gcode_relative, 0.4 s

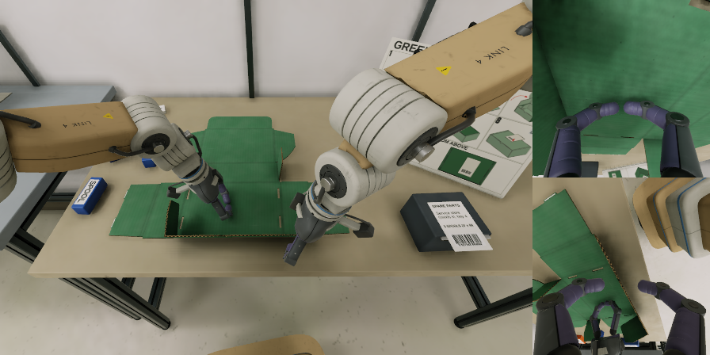R 319 -110 893, 20 16 -97, -83 55 -8, 43, tips 0 -30 130, 0 30 131. L 470 13 806, 3 -35 -94, 100 7 1, 5, tips 0 11 130, 0 -10 130. Base. Head -10 49. Camera 102 -14 1332, 64 -12 -76, -18 -98 0

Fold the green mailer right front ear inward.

T1 G91 G1 X-30.9 Y-5.9 Z-23.1 A-3.4 B-0.8 C15.1 S43.5
